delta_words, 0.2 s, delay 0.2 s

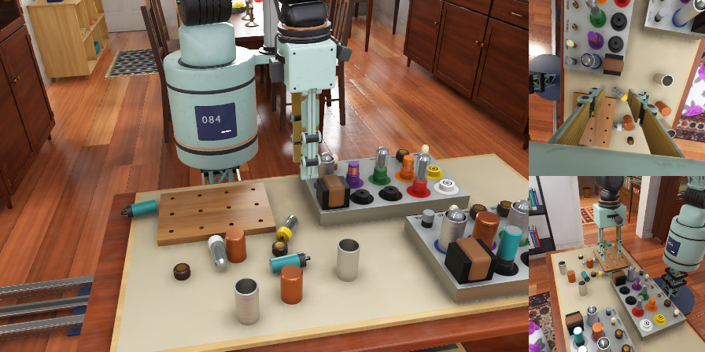R 66 436 785, 2 100 2, 16 1 -99, 56. Base. Camera 617, -2 52 86, 100 3 0

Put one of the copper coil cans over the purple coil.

R left 88 down 6 near 58 tipnear 1 ccw 7 tipleft 1 B500500500
